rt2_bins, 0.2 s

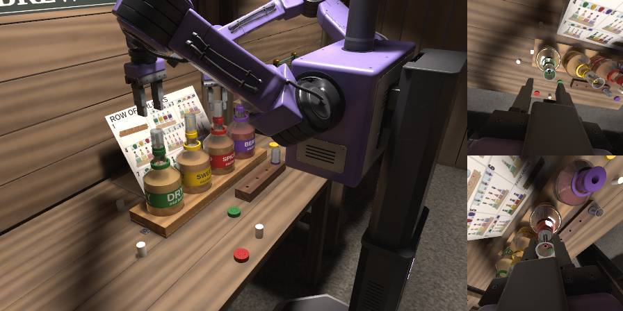R 504 -73 278, 1 0 -100, -64 -77 -1, 34. L 495 219 359, 0 0 -100, 2 -100 0, 47. Base. Camera -190 795 671, 52 -72 -46, -81 -58 -1

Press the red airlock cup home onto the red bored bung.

0 128 129 127 128 128 128 255 128 128 128 128 128 128 126 128 128 128
